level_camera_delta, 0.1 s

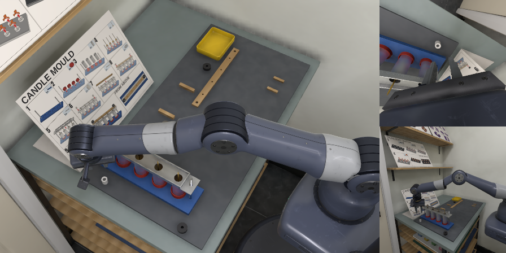R -252 1065 583, -5 97 25, -98 0 -19, 32. Base. Camera 1166, 1 83 56, 100 -1 0

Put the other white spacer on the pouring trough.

R511532488500510500500 B500500500
